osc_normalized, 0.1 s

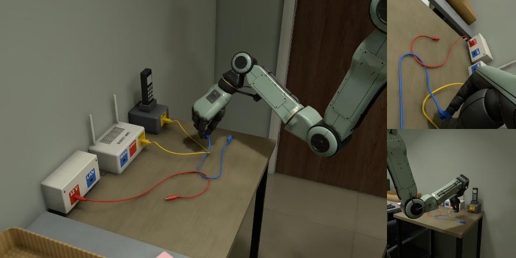R 569 -70 846, 23 -13 -97, 47 88 -1, 0, tips 20 44 148, 21 69 151, 8 54 76, -13 52 68. Base. Camera 133 1035 1608, 34 -78 -53, -92 -40 0

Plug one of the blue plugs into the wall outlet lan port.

[0.025, 0.052, 0.000, 0.004, 0.001, 0.113, 1.00, 0.000, 0.000, 0.000, 0.000, 0.000, 0.000, 0.000, 0.000, 0.000, 0.000, 0.000, 0.000, 0.000, 0.000, 0.000]
